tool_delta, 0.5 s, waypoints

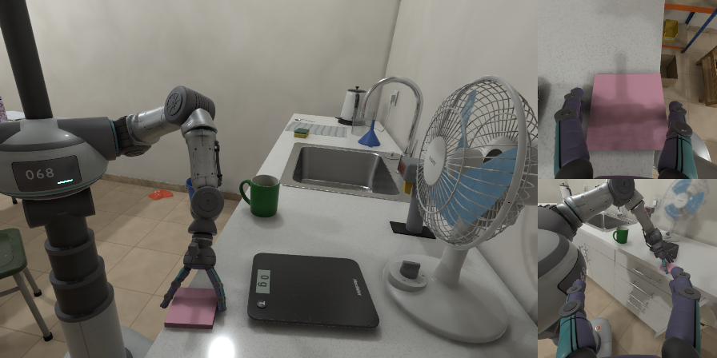R -476 185 444, 87 29 40, 47 -18 -87, 83, tips 0 -50 96, 8 49 97, -8 49 97. L -103 396 365, -1 72 -70, -100 6 7, 83, tips 0 50 96, 8 -49 97, -8 -49 97. Camera 1320, 2 40 92, 100 -6 0

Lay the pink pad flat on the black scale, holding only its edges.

R500500500 L500500500500499500479t500479504i500496498m500525503
